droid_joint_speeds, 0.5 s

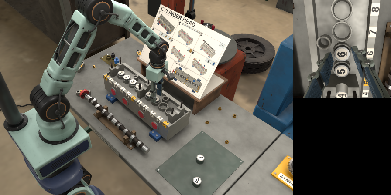R joints 5 31 -1 109 0 40 -113, 496 -46 167, 0 0 -100, -96 -29 0, 44. Torso joints 428. Base. Camera -175 -737 1120, 47 53 -71, 75 -66 0

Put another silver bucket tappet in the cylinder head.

[0.25, -0.17, -0.11, -0.16, 0.07, 0.34, 0.02, 0.68, 0.000, 0.000, 0.000, 0.000]
